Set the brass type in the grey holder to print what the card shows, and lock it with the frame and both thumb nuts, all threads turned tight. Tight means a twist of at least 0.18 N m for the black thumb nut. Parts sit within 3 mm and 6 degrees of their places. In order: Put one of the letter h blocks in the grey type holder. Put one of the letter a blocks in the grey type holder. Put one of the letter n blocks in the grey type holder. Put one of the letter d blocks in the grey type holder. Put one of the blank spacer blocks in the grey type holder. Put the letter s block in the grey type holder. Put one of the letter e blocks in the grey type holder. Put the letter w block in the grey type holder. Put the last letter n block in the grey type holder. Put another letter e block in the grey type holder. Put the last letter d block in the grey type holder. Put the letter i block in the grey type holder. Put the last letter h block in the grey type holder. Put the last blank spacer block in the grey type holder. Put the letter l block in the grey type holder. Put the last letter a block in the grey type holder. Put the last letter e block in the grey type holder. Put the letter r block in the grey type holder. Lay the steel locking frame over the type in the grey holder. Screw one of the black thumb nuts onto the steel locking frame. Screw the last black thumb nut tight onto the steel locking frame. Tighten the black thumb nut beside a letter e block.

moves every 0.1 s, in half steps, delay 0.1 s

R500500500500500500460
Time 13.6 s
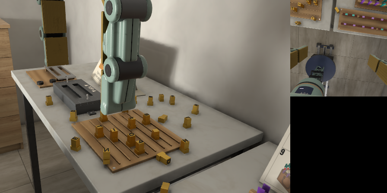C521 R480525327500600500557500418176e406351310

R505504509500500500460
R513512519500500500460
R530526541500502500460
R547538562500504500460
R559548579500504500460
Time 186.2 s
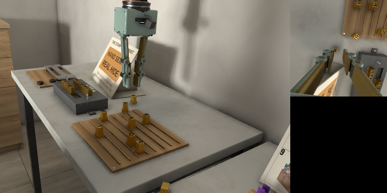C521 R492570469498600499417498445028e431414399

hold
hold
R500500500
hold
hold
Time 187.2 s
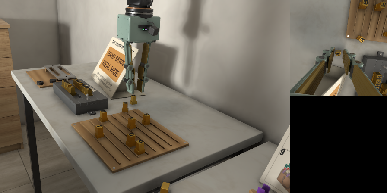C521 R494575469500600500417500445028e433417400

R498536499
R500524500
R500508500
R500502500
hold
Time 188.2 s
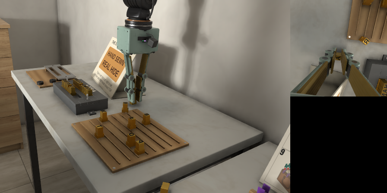C521 R494583469500600500417500444015e435422402

hold
R501484503
R499464502
R492430499
R478412495
R448416490
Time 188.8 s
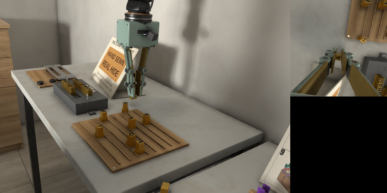C521 R494576469500600500417500444015e433417400

R417440485
R396468483497498501500
R387486479
R383496477
R385496478497498503500
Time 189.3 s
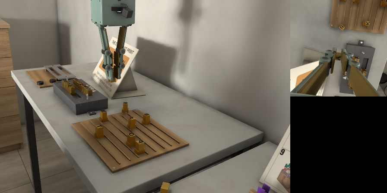C521 R472562465502600501417502444015e417397396

R395498480
R409502484
R431512487
R453522493
R477538497
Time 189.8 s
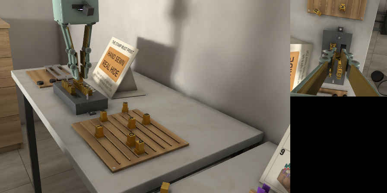C521 R446562460502600500418502443015e403388396

R494546499
R500540500
R501524498
R500508500
R500502500
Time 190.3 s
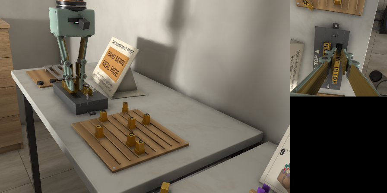C521 R443572460500600499418500443015e405393400

hold
R500500500
R500502500
R499510502
R496516505
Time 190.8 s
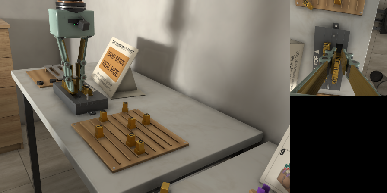C521 R443572460501600500418500443015e405393400

R496520505
R498516504
R499508502
hold
hold
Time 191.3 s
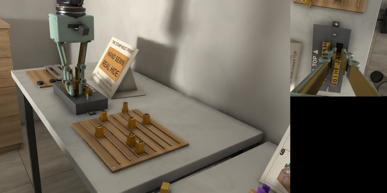C521 R442576461501600500418500443015e405396402

R500502500500500500510
R500502500500500500506
hold
hold
R500490500
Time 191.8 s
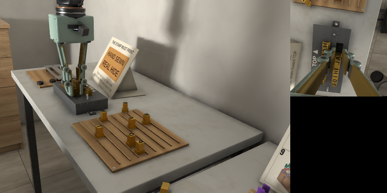C521 R442576461501600500418500443021e406396402

R500474500
R501460498
R505456493
R519464476496506500500
R542476449491512500500
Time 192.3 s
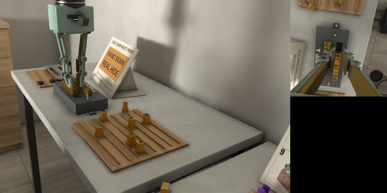C521 R443568460501600500418501443021e404391399

R561490426487518501500
R572498409482522501500
R578500403480524500500
R580502402480524500500
R580502402478524499500
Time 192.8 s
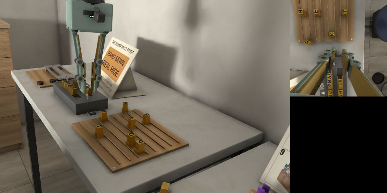C521 R461565438499599488409494460021e413390391

R580502402477524497500
R579504404478526495500
R579502404478526495500
R580502402476524494500
R578502401476522494500
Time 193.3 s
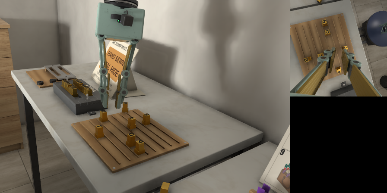C521 R482566411494596472402490484021e429395382

R578502403477522492500
R580504402476524490500
R580504402476524490500
R579506404476524490500
R575518408475520491500
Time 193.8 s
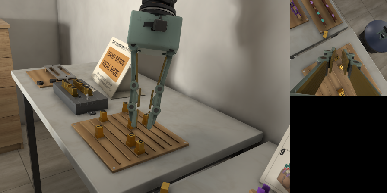C521 R503566385491590457401494509021e444403374

R565534422477518492500
R548548440481512494500
R529556463486506498500
R514552484
R506538496495500498500
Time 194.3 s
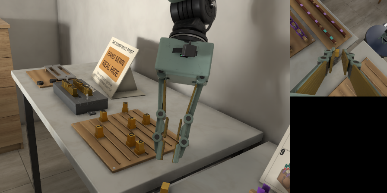C521 R516577369485583446403498523021e459419371

R500518500
R499508502
R500502500501498498500
hold
hold
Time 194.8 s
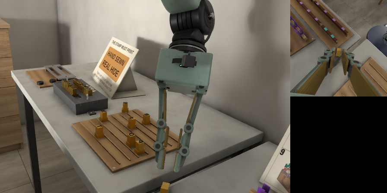C521 R516580368486582445403499523021e461424373

R497512492
R496524485
R494532480
R494532478
R496526483500500500500
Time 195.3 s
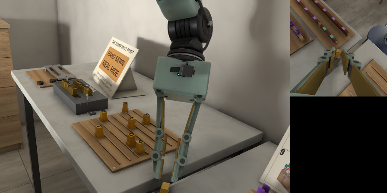C521 R515586365486582445403499523021e462425372

R499516488
R498506495
hold
hold
R502500501500500500479
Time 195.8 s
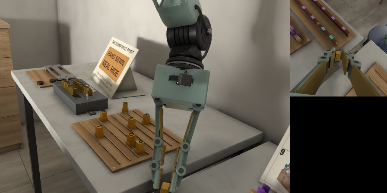C521 R515589363486582445403499523021e464427371

hold
R500500500
hold
hold
hold
R499482502
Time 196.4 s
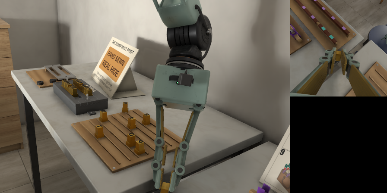C521 R515589363486582445403499523015e464427371

R498458504503500499500
R494430515510498502500
R485416528518496508500
R471436557530494522500
R458468582541490536500
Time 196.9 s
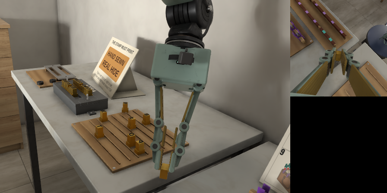C521 R513576366487586450402496520015e458415368

R451492596551486544500
R446498603561484544500
R447502606567484541500
R447502606572484536500
R446500607574484530500
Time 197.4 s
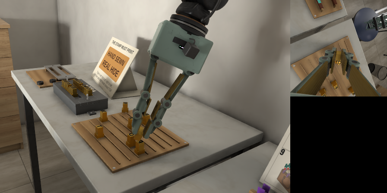C521 R500572391462591486408461494015e459411362

R447498606576488525500
R447498606576490520500
R449500606576494516500
R447500606575496509500
R448498604573500504500
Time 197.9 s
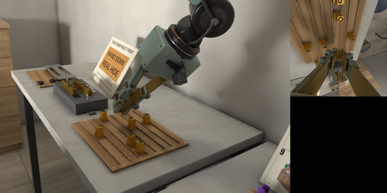C521 R485571420444576533420461454015e465416358

R451500596566504498500
R458504586555506494500
R466508572544506493500
R473516556534506493500
R480524539524506495500
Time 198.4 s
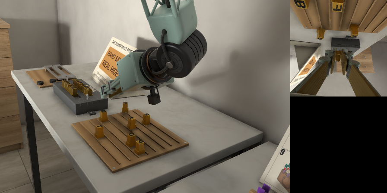C521 R473572445446552566419492441015e468424362

R489522519
R495520507504502500500
R499512502
hold
hold
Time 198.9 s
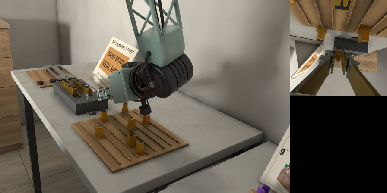C521 R470577450449545573418500443015e470431365

R498506499
R498512499
hold
hold
hold
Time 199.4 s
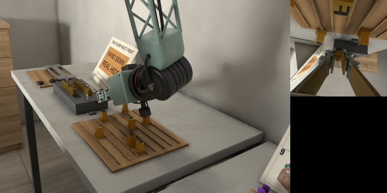C521 R470578450449546573418500443015e470432365

R500502500500500500512
hold
hold
hold
R502490496
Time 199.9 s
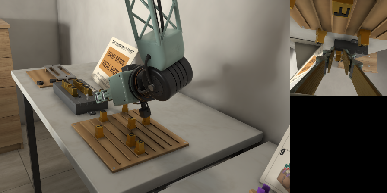C521 R470579450449546573418500443028e470432365

R505476493
R507460490
R509452489
R508456492499492493500
R503470499496482483500
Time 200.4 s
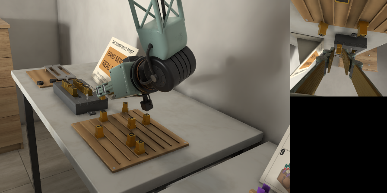C521 R472571448450546573418501443028e469426362

R497484507492466468500
R495494511486450452500
R495498515484442443500
R495498517483438440500
R495498517483438440500
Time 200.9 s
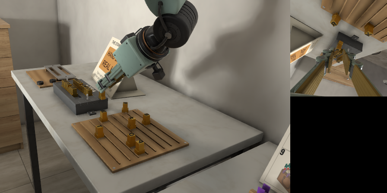C521 R471567449447567551445519419028e457414369

R495498517482438442500
R495498517482436442500
R495498517484436443500
R492498518486438448500
R495498515488442453500
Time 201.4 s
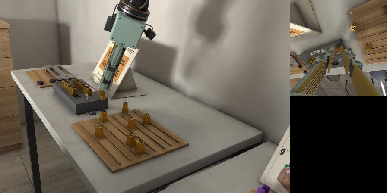C521 R470566454470594516510520403028e435402384

R496498514489450460500
R497496512490460469500
R496498509493470477500
R497502507496480485500
R499500502497490492500
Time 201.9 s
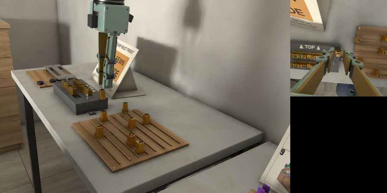C521 R469566457496600501553503415028e420396392

hold
hold
hold
R500518500
R498534499
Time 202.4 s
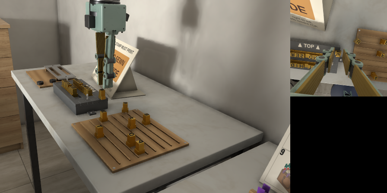C521 R469566457500600500557500418028e418396393

R498538499
R498528499
R500514500501498498500
hold
hold
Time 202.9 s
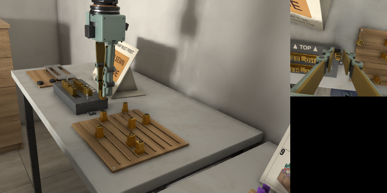C521 R469573457500600500557500418028e420400396

R500500500500500500472
hold
hold
hold
hold
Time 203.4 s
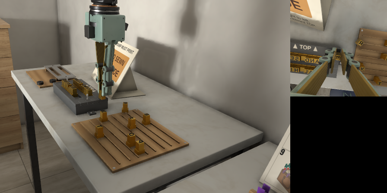C521 R468573457500600500558500418015e420400396

hold
R500480500500502500500
R498462499500506500500
R487450499500522500500
R476454500500544500500
R467468501499562502500
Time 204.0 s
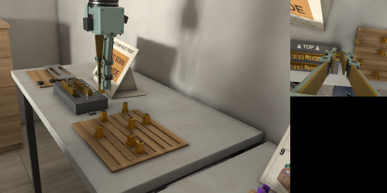C521 R467567457500600501551500414015e417395394

R463484499499572502500
R461496500499576502500
R459494499499578502500
R459496499499578502500
R459498499499576502500
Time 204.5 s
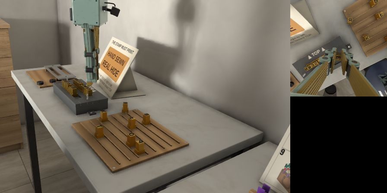C521 R457562457501600501486501401015e410389393

R461496500499574502500
R463498499500572500500
R468504499502564501500
R474512500501548503500
R483524499499530502500
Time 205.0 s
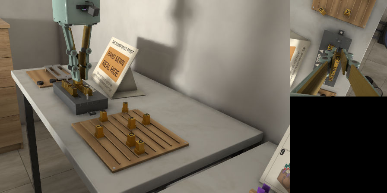C521 R447562457501600501427501432015e405386393

R494542499499514502500
R500546500
R502536501
R500520500
hold
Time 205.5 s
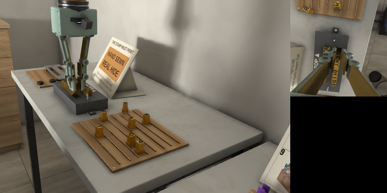C521 R445571457500600500418500442015e407392398

hold
hold
hold
R497510501
R496518505
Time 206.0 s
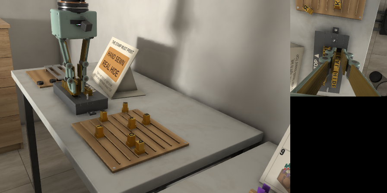C521 R445572457500600500418500442015e407392398

R496520505
R497516503
R499510502
hold
R500502500
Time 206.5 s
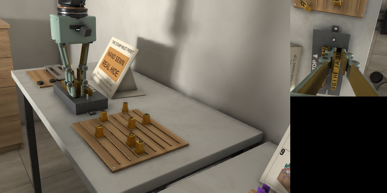C521 R444576458500600500418500442015e407395400

hold
R500502500500500500510
R500502500500500500505
hold
hold
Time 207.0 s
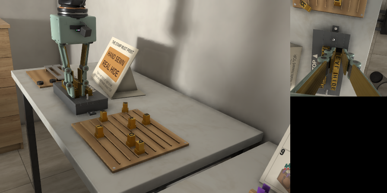C521 R444576457500600500418500442024e407395400

R500500500
hold
R500498500
R500482500
R500464500
R505456498500502500500
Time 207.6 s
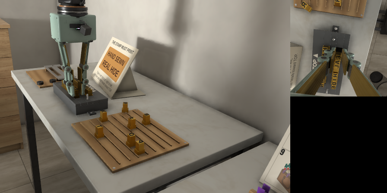C521 R444574458500600501418501442020e407394400

R517460496500506500508
R547472488499518502500
R580486478499532502500
R607500470499540502500
R617506468500542500500
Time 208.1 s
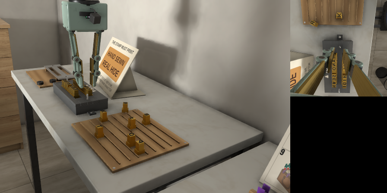C521 R457566454500600501410500457028e410390394

R611508470498540499500
R597508473499536497500
R580510478499530497500
R560512483500524496500
R539514491500514496500
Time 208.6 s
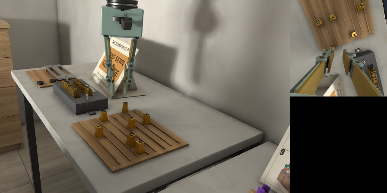C521 R483568447498600500401498489028e427398388

R520514494500508496500
R508506497
hold
hold
hold
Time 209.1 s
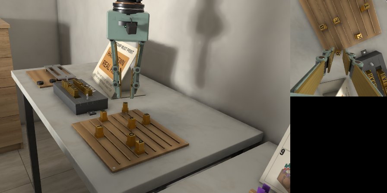C521 R487570446500600500400500495028e430400387

R499516502
R499530502
R501544503
R500546500
R500538500
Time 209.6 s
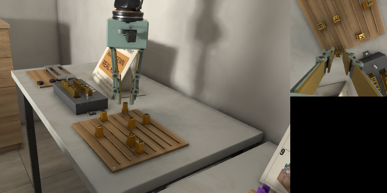C521 R487577446500600500400500495028e432404390

R500522500
R500510500
hold
hold
R500498500500500500472
